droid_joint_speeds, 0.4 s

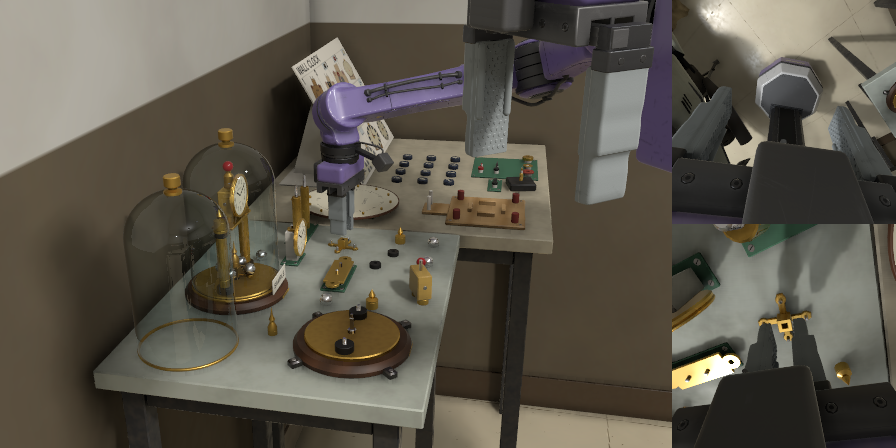R joints 136 122 39 87 -83 -96 58, 281 -656 44, 0 0 -100, -78 -62 0, 19. L joints 142 19 46 82 -8 -99 69, 531 125 414, 0 0 -100, 0 -100 0, 94. Torso joints 821. Base. Camera 836 473 551, -40 -84 -37, -90 44 -2

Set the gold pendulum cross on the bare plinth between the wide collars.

[0.08, 0.00, -0.18, -0.10, -0.08, 0.17, -0.09, 0.80, 0.00, 0.00, 0.00, 0.00, 0.00, 0.00, 0.00, 0.00, 0.000, 0.000, 0.000, 0.000]
